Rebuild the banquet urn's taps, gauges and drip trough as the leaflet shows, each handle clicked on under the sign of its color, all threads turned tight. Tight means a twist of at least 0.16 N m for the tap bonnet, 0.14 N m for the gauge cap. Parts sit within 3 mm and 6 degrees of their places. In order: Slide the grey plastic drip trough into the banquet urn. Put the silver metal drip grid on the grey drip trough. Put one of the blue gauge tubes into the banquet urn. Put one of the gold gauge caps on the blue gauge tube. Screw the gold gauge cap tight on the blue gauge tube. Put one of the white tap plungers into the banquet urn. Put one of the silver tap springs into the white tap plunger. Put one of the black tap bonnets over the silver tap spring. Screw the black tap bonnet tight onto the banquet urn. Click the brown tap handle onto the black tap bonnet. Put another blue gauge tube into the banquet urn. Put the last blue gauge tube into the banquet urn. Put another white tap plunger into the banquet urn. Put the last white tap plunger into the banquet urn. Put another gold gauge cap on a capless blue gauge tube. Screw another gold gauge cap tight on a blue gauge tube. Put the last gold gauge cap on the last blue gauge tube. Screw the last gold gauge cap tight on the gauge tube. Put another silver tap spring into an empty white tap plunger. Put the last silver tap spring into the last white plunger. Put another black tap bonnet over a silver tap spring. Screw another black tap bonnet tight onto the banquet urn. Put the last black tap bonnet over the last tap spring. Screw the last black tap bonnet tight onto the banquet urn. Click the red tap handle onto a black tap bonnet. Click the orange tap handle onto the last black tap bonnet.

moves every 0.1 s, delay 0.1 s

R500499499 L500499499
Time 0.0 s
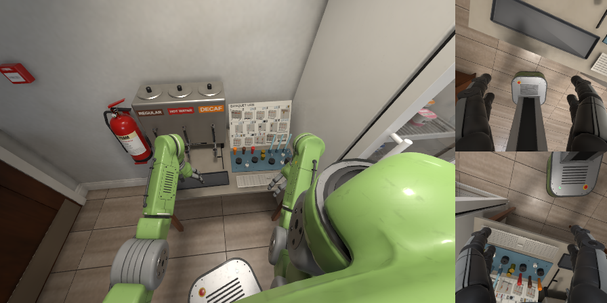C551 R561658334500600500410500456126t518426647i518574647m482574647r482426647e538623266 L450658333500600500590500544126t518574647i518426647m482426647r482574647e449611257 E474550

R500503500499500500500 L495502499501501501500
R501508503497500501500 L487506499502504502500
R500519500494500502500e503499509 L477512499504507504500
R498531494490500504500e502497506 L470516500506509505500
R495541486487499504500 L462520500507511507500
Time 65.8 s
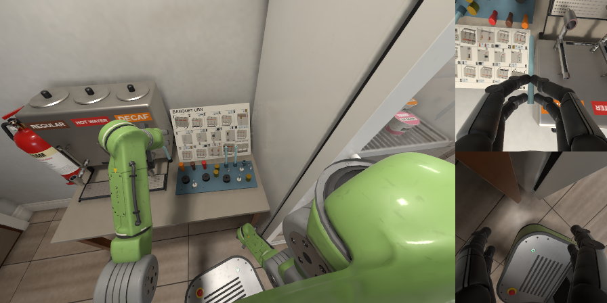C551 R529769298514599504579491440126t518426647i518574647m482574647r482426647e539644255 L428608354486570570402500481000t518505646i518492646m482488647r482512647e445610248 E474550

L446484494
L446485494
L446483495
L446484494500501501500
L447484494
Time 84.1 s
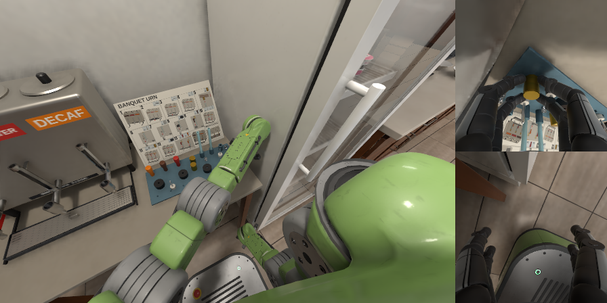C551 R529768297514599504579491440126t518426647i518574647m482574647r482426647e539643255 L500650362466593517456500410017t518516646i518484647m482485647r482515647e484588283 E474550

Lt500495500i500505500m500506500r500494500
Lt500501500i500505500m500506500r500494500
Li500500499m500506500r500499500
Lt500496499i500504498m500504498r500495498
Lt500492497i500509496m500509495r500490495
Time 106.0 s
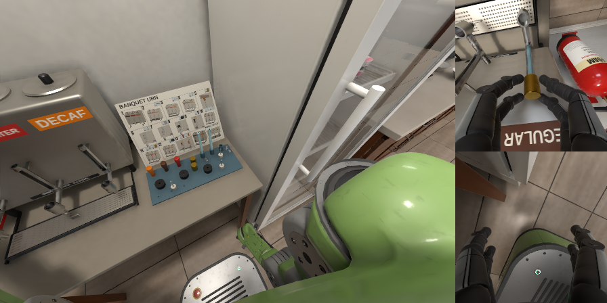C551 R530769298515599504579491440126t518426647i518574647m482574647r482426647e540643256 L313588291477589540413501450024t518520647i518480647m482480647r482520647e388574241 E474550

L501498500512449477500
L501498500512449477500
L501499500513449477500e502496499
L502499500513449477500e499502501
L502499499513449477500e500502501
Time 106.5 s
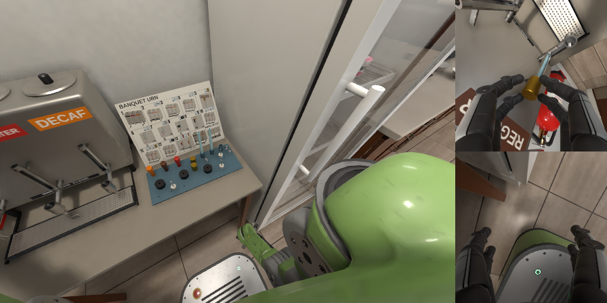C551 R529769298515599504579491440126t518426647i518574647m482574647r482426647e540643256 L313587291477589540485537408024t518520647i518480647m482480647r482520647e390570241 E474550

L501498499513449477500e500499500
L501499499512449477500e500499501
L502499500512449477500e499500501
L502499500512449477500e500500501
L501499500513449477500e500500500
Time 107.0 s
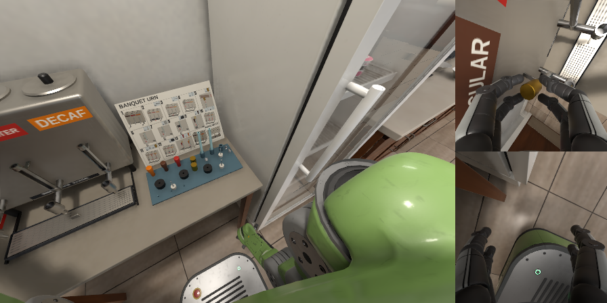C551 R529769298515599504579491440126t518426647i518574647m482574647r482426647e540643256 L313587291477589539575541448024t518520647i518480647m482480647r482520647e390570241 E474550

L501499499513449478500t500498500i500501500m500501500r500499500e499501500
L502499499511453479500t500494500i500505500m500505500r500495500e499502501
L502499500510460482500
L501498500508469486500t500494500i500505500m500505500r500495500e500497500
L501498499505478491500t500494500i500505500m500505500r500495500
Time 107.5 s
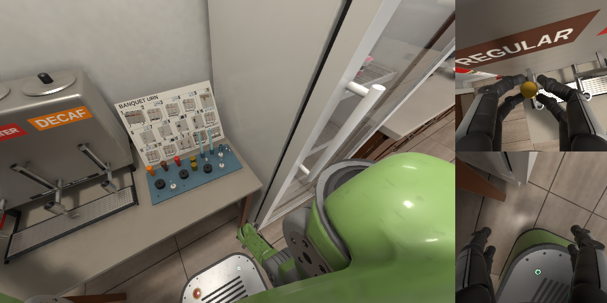C551 R529769298515599504579491440126t518426647i518574647m482574647r482426647e540643256 L313587291478589539594509532016t518515647i518483647m482483647r482517647e390570241 E474550

L502499499499502501500t500494500i500505500m500505500r500495500
L502499500493530513500t500494500i500501500m500506500r500495500
L502499500489547521500t500500499m500500499r500495500
L501499500488551524500t500498498i500505498m500504498r500497498
L501500500488552524500t500493497i500513495m500511495r500488495
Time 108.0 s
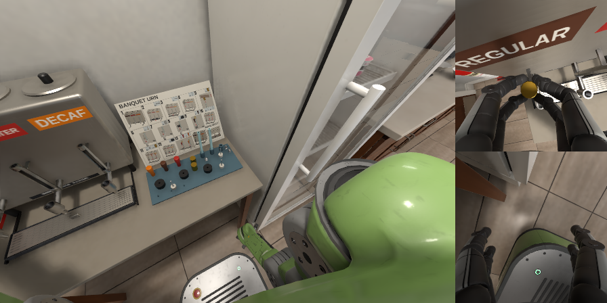C551 R529769298515599504579491440126t518426647i518574647m482574647r482426647e540643256 L313587291478589539597523504008t518509647i518485648m482487647r482513648e388572242 E474550

L501500500488551523500t500487495i500521491m500518492r500480491
L501500500487552523500t500488494i500522490m500520491r500477489
L501499500487552524500t500491495
L501498500488551524500
Re500499500 L502497500489552523500t500493497i500516493m500516492r500482492e492513503
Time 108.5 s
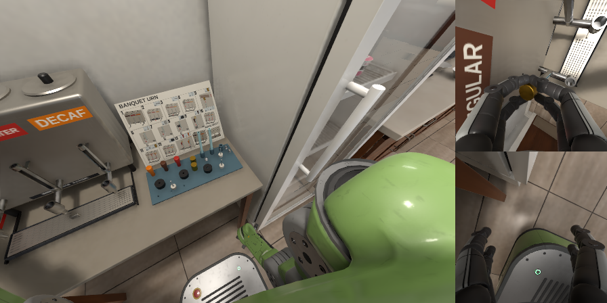C551 R530769298515599504579491440126t518426647i518574647m482574647r482426647e540643256 L313588290478589539554544428000t519502644i518491645m482491646r482510646e386576242 E474550

L503497500488551523500t499493497i500517492m500515492
L503497500488551524500t499492497r500485493
L504497499488551524500i500518491m500515492
L504497499488552524500t498493497i500519491r500484492e498504500
L504497499488552525500m500516491e501502500
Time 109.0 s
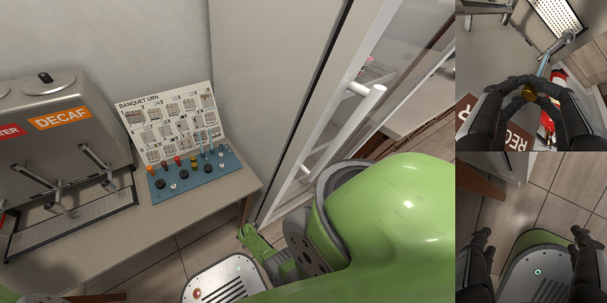C551 R530768297515599504579491440126t518426647i518574647m482574647r482426647e540643256 L313588291479589540458528414000t521500643i518490646m482494646r482507645e383580243 E474550

L503497499489552525500r500482491e501503499
L503497499489551525500
L502497498490550525500e500506499
Re501501499 L501497498493537519500
L500497498498517510500
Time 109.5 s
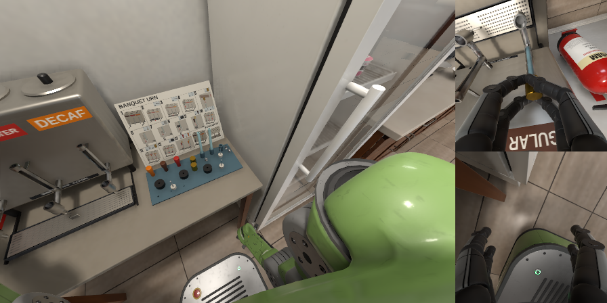C551 R529769297514599504579491440126t518426647i518574647m482574647r482426647e539643256 L314588291480590539402485484000t521496641i518489646m482498645r482510647e382580244 E474550

L500497499m500511493r500479489
Li500522490
hold
L500497499499514508500e502500498
L500497499494534516500
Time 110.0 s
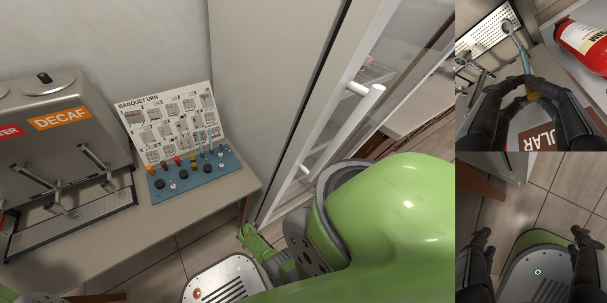C551 R529768297515599504579491440126t518426647i518574647m482574647r482426647e540643256 L314588291479590539403478500000t521496641i518488647m482499644r482510647e382580244 E474550

L500497499491547522500m500510494r500480490e499503499
Re501502498 L500497499490550524500t499500501i500520492m500507496r500484492e500502499
L500498500491546522500t499503502i500517493m500503498r500488494
L500498500491541519500t499513503i500506496m500493501r500499497
L500498501493532515500t499521504i500495499m500484503r500510500
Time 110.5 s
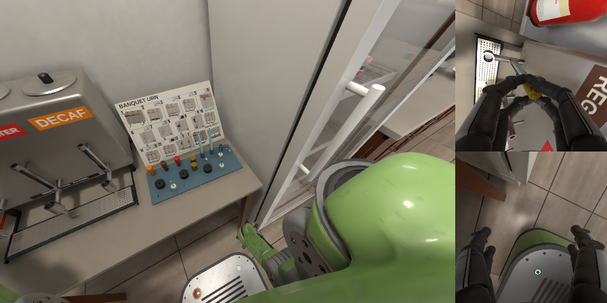C551 R529769298515599504579491440126t518426647i518574647m482574647r482426647e540643256 L313588291479590539441457568000t521497642i518487647m482498643r482508646e382581244 E474550

L501498501496522511500t498522505i500491500m500483504r500512501
L502498501501498500500t498520504i500491501r500515502
L502499500507470487500t498509501m500494501r500508501
L502498499512453479500t499501500r500503500
L502498499513449477500r500499500
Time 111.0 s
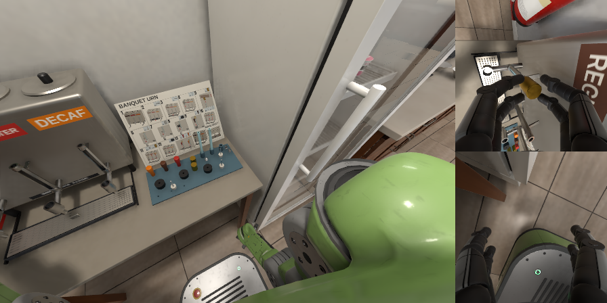C551 R530769297515599504579491440126t518426647i518574647m482574647r482426647e540643256 L313588291478589539445456571027t518523647i518480647m482480647r482521647e383580243 E474550

L501499499512449477500t500497500r500499500
L501499499512449477500
L501499500512449477500
L502499499513449477500
L502498499513449478500
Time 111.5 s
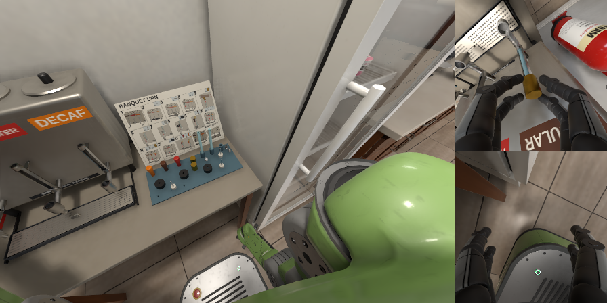C551 R529769298515599504579491440126t518426647i518574647m482574647r482426647e540643256 L313588291478589540402479494024t518520647i518480647m482480647r482520646e385576242 E474550

L502498499512449477500
L501499500512449477500e504492499
L501499500512449477500
L501499500513449477500
L502498499513449478500e504493499
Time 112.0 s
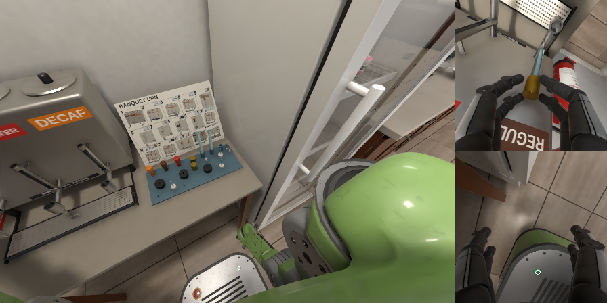C551 R529769298515599504579491440126t518426647i518574647m482574647r482426647e540643256 L313588291478589540448523418024t518520647i518480647m482480647r482520646e389572241 E474550

L502499499512449477500e502498500
L502499500512449477500e499499501
L501498500513449477500e499500501
L501499500513449477500e500499500
L501499499513449477500e500499500
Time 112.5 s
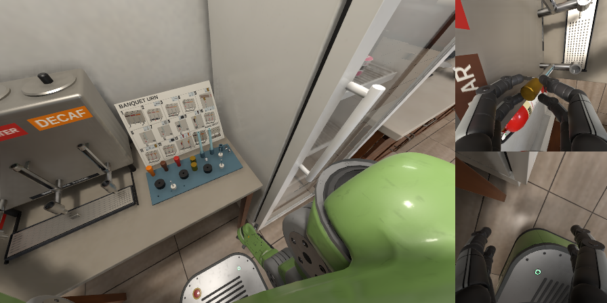C551 R529769298515599504579491440126t518426647i518574647m482574647r482426647e540643256 L313588291477589539543545422024t518520647i518480647m482480647r482520646e390570241 E474550

L502498499513449477500e500500501
L502499499512448477500e499501501
L501499500512449477500t500498500i500501500m500501500r500499500e500499501
L501499500511453479500t500494500i500505500m500505500r500495500e499500501
L502499499510460482500
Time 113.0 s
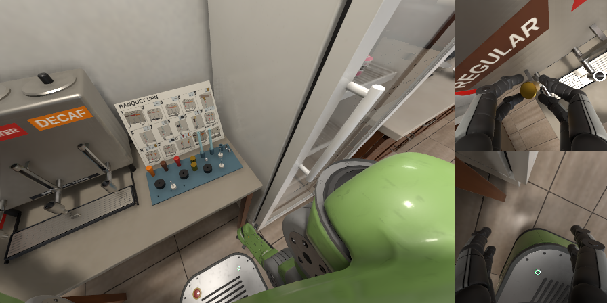C551 R529769298515599504579491440126t518426647i518574647m482574647r482426647e540643256 L313588291478589539597523503023t518520647i518480647m482480647r482520646e389570241 E474550

L502499499508469487500t500494500i500505500m500505500r500495500e501499500
L501498499505479491500t500494500i500505500m500505500r500495500
L501498500500502501500t500494500i500505500m500505500r500495500
L502499500493529513500t500499500i500503500m500501500r500495500
L502499500489546521500i500500499r500495500
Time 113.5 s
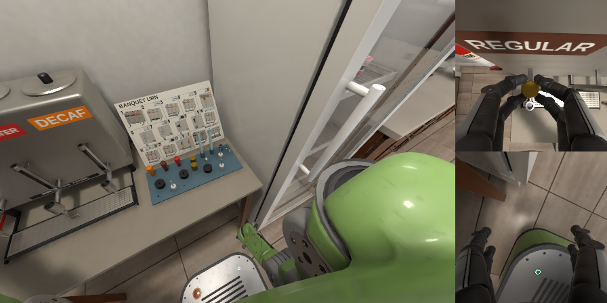C551 R529769298515599504579491440126t518426647i518574647m482574647r482426647e540643256 L313588291478589539589502545008t518511647i518486647m482486647r482513647e390569241 E474550

L502499500488551523500t500495498i500507497m500506498r500495498
L501499500488552524500t500490496i500515494m500514495r500487494
L501500499487552524500t500486494i500522491m500521491r500479490
L501500500487551523500t500489494i500521490m500520490r500477489
L501499500488551523500
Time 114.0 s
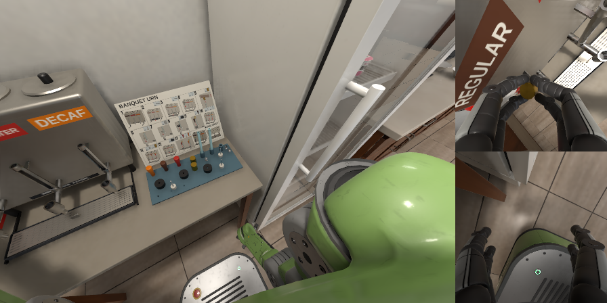C551 R529769298515599504579491440126t518426647i518574647m482574647r482426647e540643256 L313588291477589539582539458000t519504645i518490646m482489647r482514647e387574242 E474550

Re500499500 L501498500489551523500e492513503
L502497500488552524500t500494497i500514493m500515492r500485493
L503497500488552524500t499497500i500509497m500507497r500492497
L504497500488551524500t499497500i500511496m500508496r500492497
L504497500488551524500t498497500i500513495m500510495r500490496
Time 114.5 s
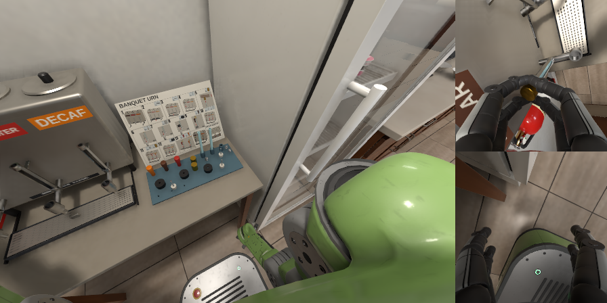C551 R530768298515599504579491440126t518426647i518574647m482574647r482426647e540643256 L313588291478589540496540408000t520500642i518492645m482495645r482506644e384579243 E474550

L504497499488551525500t498497500i500517493m500513493r500487494
L504498498488551524500t498497499i500519491m500515492r500485492e499504500
L503498498488552524500t497497499i500521490m500515492r500484492e501502499
L503499497488552525500t497497499i500523489r500483491e502502499
Re501501499 L502498496489552525500
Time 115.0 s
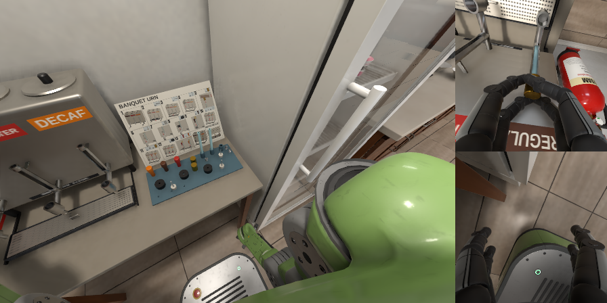C551 R530769297515599504579491440126t518426647i518574647m482574647r482426647e540643256 L314588291480590539410498457000t522494640i518488647m482500644r482508646e383581243 E474550

L500498496489551525500r500482491e500503499
L499498497488551525500t497499500e501501499
L499499498488551524500r500479490e500500499
L499499498488552524500t499501501i500524489m500508495r500483491
L499499499489548522500t499504502i500520491m500504497r500486493
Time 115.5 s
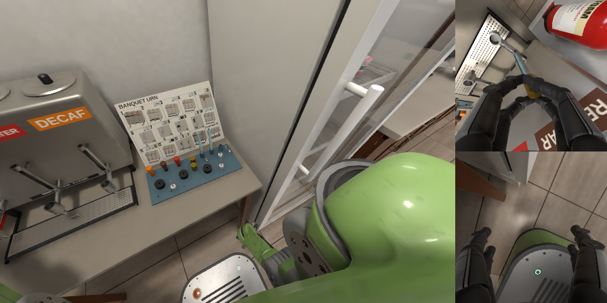C551 R529769298514599504579491440126t518426647i518574647m482574647r482426647e539643256 L314588291479590539416463539000t520494640i518486648m482501643r482509647e382581244 E474550

L499500500491541519500t499513504i500507496m500493501r500499498
L500500501493531514500t499522505i500495498m500482504r500509500
L501500500495521510500t499523505i500492499m500480504r500510500
L502499501499499502500t499523506m500480504r500509501
L502498502504474493500t497527508m500476506
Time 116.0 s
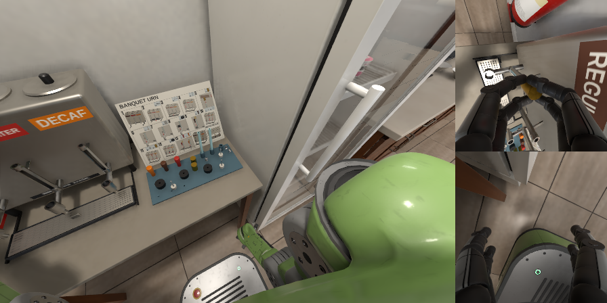C551 R529769298515599504579491440126t518426647i518574647m482574647r482426647e539643257 L313589290478589539471456585000t521500640i518485646m482497642r482515646e381584245 E474550

L503499503508458488500t498522505
L503499501510453487500t499504501m500498501r500501500
L503498499510453488500t500495499m500504499
L502498499511453488500t500492499
L502499500511453489500
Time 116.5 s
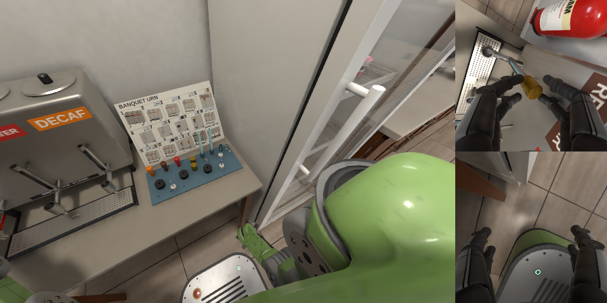C551 R529769297515599504579491440126t518426647i518574647m482574647r482426647e540643256 L313588291470589534419457540029t518525647i518480647m482477647r482520647e385584246 E474550

L502499500512453489500
L502499501513453490500
L502499501513453491500
L502499500513454492500
L502498500514453493500t500498500i500501500r500498500
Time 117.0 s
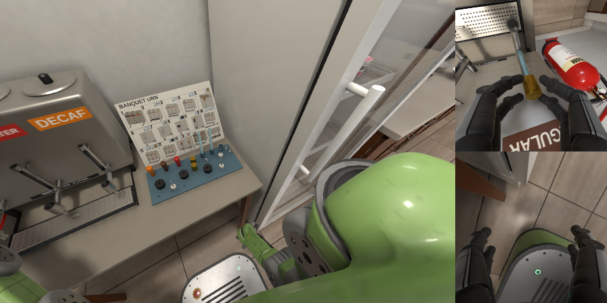C551 R529769298515599504579491440126t518426647i518574647m482574647r482426647e540643256 L314588291461589523418477448024t518520647i518480647m482480646r482520647e391582249 E474550

L502498500515453493500t500494500i500505500m500505500r500494500
L502499501515454494500
L502499500511467496500t500494500i500505500r500494500
Lt500494500i500505500m500505500r500494500
L501499499501507500500t500495500i500505500m500505500r500499500
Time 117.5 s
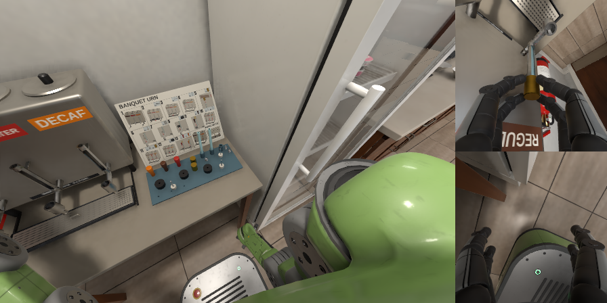C551 R529769297515599504579491440126t518426647i518574647m482574647r482426647e539643256 L314588291456589513470499405013t518514647i518485647m482484646r482515647e394579250 E474550

L501499498500524500500i500505500m500505500r500500499
L500499498500534500500t500500499i500505500m500501500e490504487
L500499498500536500500i500506500m500499500
L500498498500526500500t500498500i500503499m500503499r500496499
L500498499501512501500t500493498i500509495m500511496r500488496
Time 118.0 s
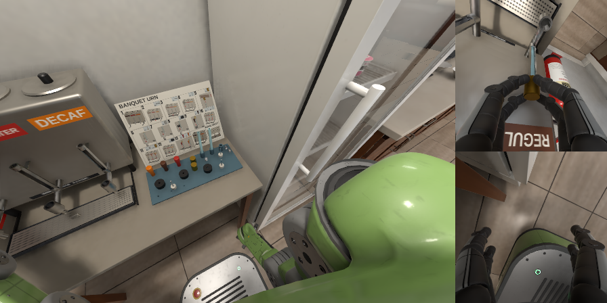C551 R529769298515599504579491440126t518426647i518574647m482574647r482426647e540643256 L314588291465589529436500423003t519510646i518491647m482487647r482516647e390579246 E474550

Lt500488495i500516491m500518492r500481492
Lt499487494i500521489m500520491r500479491
L501499500500500500500
L501499500500510500500t499487494i500520490r500481491
L500499499501524500500
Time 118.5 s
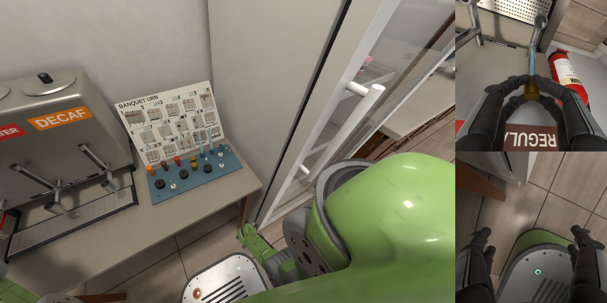C551 R529769298515599504579491440126t518426647i518574647m482574647r482426647e540643256 L313588291469589533427500431001t519508646i518491647m482490646r482513647e389578244 E474550

L499499499501533500500i500521489
L499499499501536501500
L499499499501537501500
L499498499502537501500
L499498499502537501500
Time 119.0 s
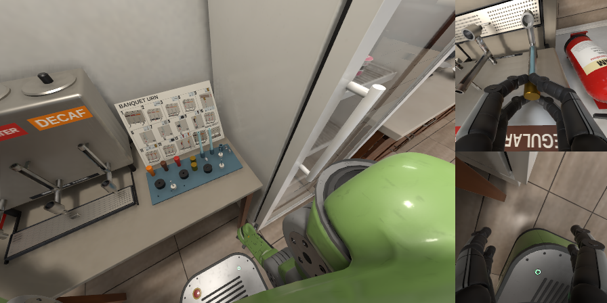C551 R530769298515599504579491440126t518426647i518574647m482574647r482426647e540643256 L313588291494590543401501485000t523502643i518489647m482495645r482510645e380568241 E474550

L499498499503536501500
L499497499503526502500
hold
hold
L500496498502500501500t497499500i500522489
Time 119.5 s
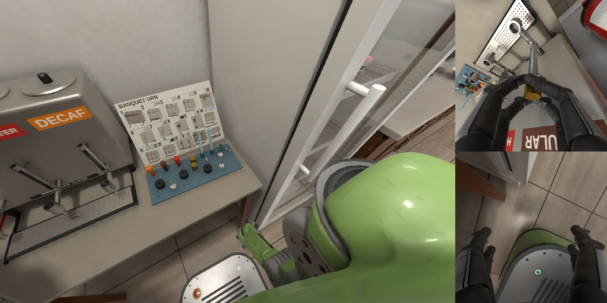C551 R530769297515599504579491440126t518426647i518574647m482574647r482426647e540643256 L313588291513589543404502527000t523497641i518489647m482499644r482507644e374559241 E474550

Lt497502501i500517492m500505496r500490496
Lt497511503i500505496m500493500r500501499
Lt497521506i500493499m500483503r500511502
L500496498t498524506i500491500m500481503r500513502
Lt498527507m500482502r500513502
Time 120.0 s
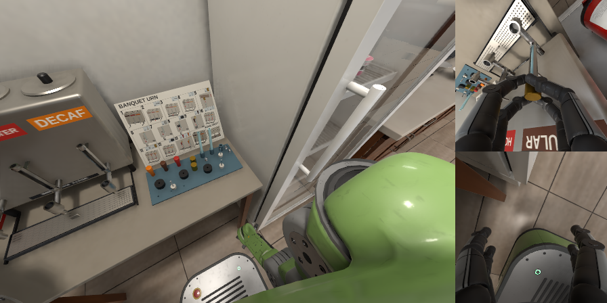C551 R529769297515599504579491440126t518426647i518574647m482574647r482426647e540643256 L313588290514589543404501527000t522499640i518488646m482493644r482511645e374559241 E474550

Lt498524505m500491501r500509501
Lt497507501m500498500r500503500
Lt498497500r500499500
L502492499i500499500
L502483498t500495500
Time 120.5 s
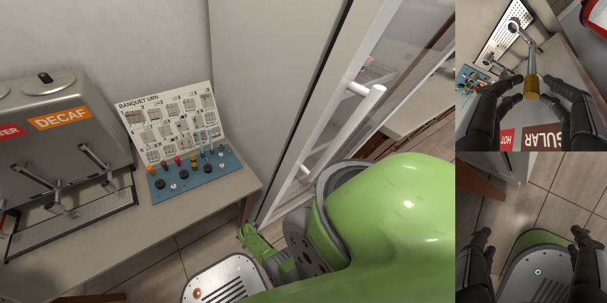C551 R530769297515599504579491440126t518426647i518574647m482574647r482426647e540643256 L313588291513589544404500527028t518524647i518480647m482478647r482523647e374559241 E474550

L505473497r500499500
L511467496501500500500t500498500i500502500m500501500r500499500
Re500499500 L519473499503496501500t500497499i500504499m500503499r500496499e514496496
L526486504504489501500t500498500i500501500m500501500r500499500
L529498507505483500500t500499500m500501500r500498500
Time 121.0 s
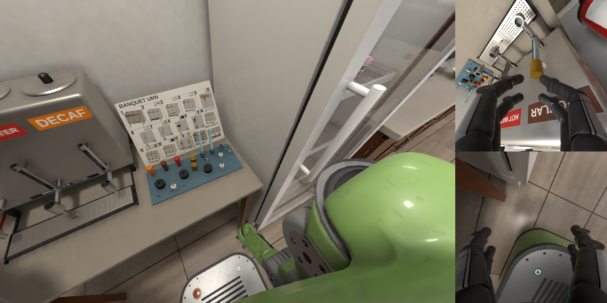C551 R530768297515599504579491440126t518426647i518574647m482574647r482426647e540643256 L318575290510588547403498523022t518519647i518481647m482480646r482520646e380555239 E474550

L530502508505481500500i500499500
L530506508504481499500
L529507508503481499500m500501500
L528509507502481499500
L529510507502481499500
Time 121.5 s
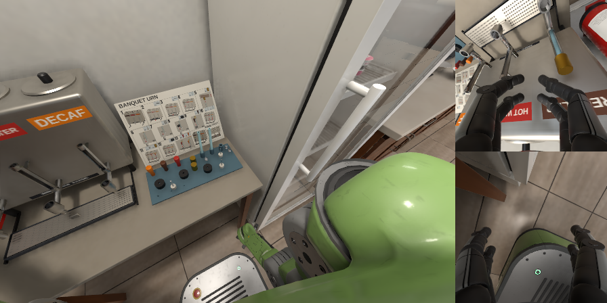C551 R529768298515599504579491440126t518426647i518574647m482574647r482426647e540643256 L330577294493584554400497492022t518519647i518481647m482480646r482519646e393569238 E474550

Re500499500 L529512507502481499500e526533504
L530513508501481499500
L531514508501481499500
L532515509500481500500
L534517509500481500500
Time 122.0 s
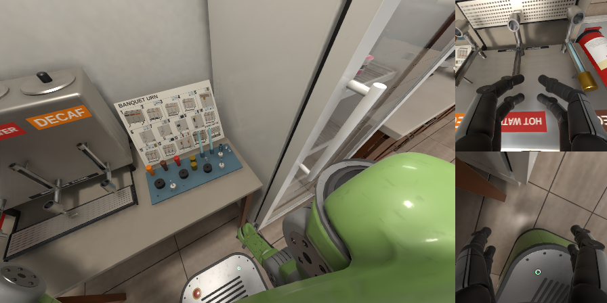C551 R529768298515599504579491440126t518426647i518574647m482574647r482426647e540642256 L344583298475582551409498458022t518519647i518481647m482481646r482519646e408585240 E474550

L535519510500481500500
L536521511500481500500
L538523512499481500500
L541524514499481501500
L543525515500481502500
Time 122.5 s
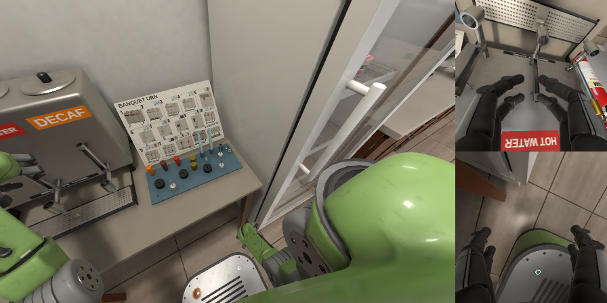C551 R529768298515599504579491440126t518426647i518574647m482574647r482426647e539642256 L361593304458582539429497429022t518519647i518481647m482481646r482519646e424598242 E474550

L545525516501481502500
L547526517501481502500
L547525519501482502500
L547526520501482502500
L545527521502482501500
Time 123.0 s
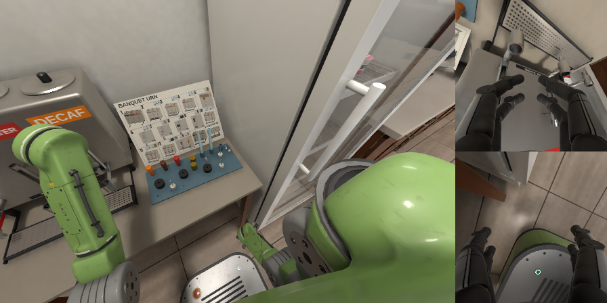C551 R529768298515599504579491440126t518426647i518574647m482574647r482426647e539642256 L387608314442579521460496408022t518519647i518481647m482481646r482519646e441607244 E474550

L542529522502482498500
L537529522502483496500
L533528521502484494500
L527524516501486492500
L521520512501490492500
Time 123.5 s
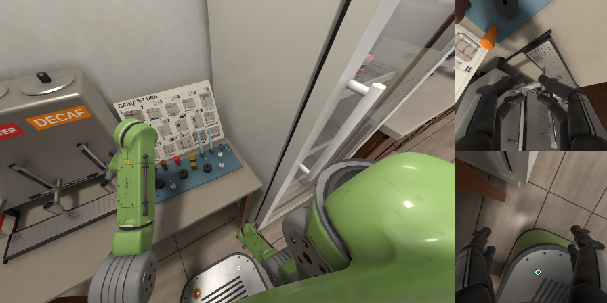C551 R529768297515599504579491440126t518426647i518574647m482574647r482426647e539642256 L405621324441580506488499401022t518519647i518481647m482481646r482519646e446604250 E474550

L515515508501494493500
L510511505501497494500
L505505503
hold
L500500499500501499500
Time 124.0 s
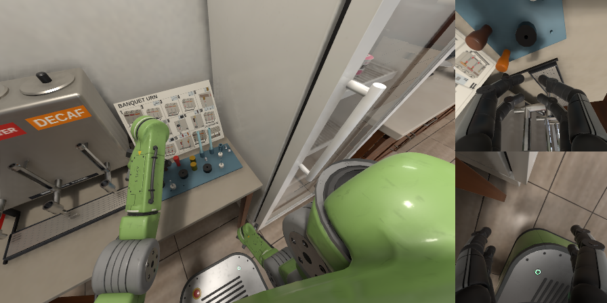C551 R529768297514599504579491440126t518426647i518574647m482574647r482426647e539642256 L412629328449586501499500400022t518519647i518481647m482481646r482519646e447601255 E474550

hold
hold
hold
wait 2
L499500499
hold
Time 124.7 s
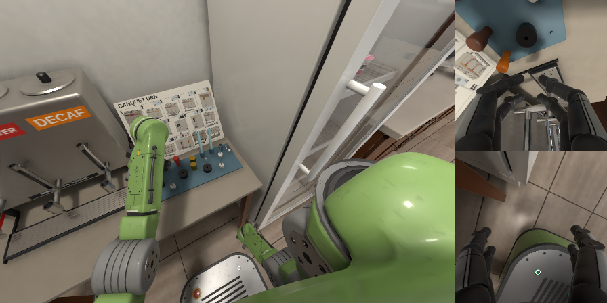C551 R529768297514599504579491440126t518426647i518574647m482574647r482426647e539642256 L412629328450586501498500400022t518519647i518481647m482481646r482519646e447601255 E474550

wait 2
R500499500 L500498499
R500495500e500495500 L500494499e500495500
R500487499e500488500 L500487499e500488500
R500480499e500480499 L500480499e500481500
R500474500e501477497 L500474499e500476501
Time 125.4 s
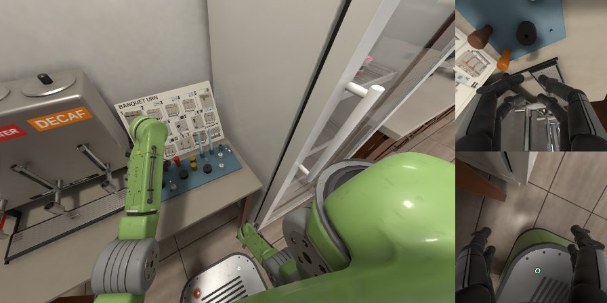C551 R529768297514599504579491440126t518426647i518574647m482574647r482426647e539642255 L412629328450586501498500400022t518519647i518481647m482481646r482519646e447601255 E474550

R500473500e501476497 L500473499e500475501
R500474500e501476499 L500474499e500475501
R500476500e500476501 L500476499e500477500
R500475500e500476500 L500475499e500476500
R500476499e500477501 L500476499e500477500
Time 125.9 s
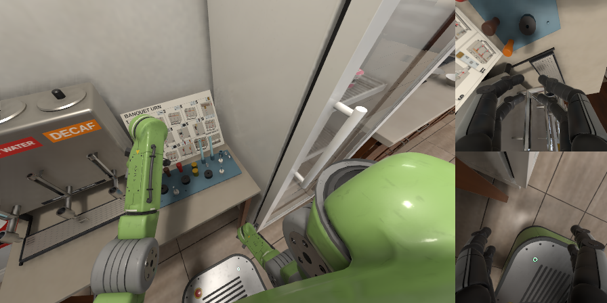C551 R529767298514599504579491440126t518426647i518574647m482574647r482426647e540642255 L412628328450586501498500400022t518519647i518481647m482481646r482519646e447600255 E474550

R500476499e500477501 L500476499e500477500
R500477500e499477502 L500477499e500477500
R500482500e498479505 L500481499e500479499
R500489500e497485506 L500488499e500486499
hold
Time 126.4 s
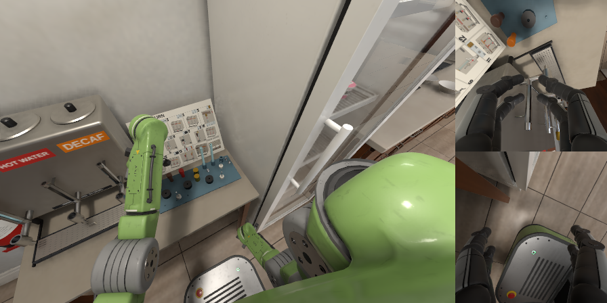C551 R529767298514599504579491440126t518426647i518574647m482574647r482426647e539642255 L412628328450586501498500400022t518519647i518481647m482481646r482519646e447600255 E474550

R500498499
hold
hold
hold
B500499498
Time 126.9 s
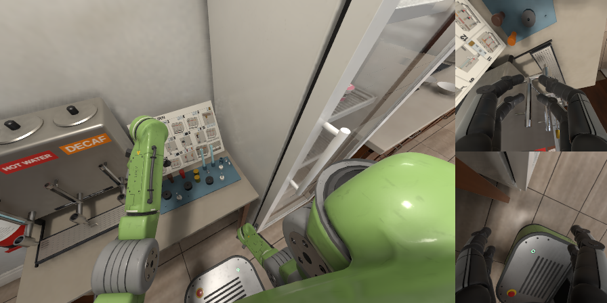C551 R529768297514599504580491440126t518426647i518574647m482574647r482426647e539642256 L412629328450586501498500400022t518519647i518481647m482481646r482519646e447601255 E474550

B501496488
B502492473
B502487457
B502483444
B503480434
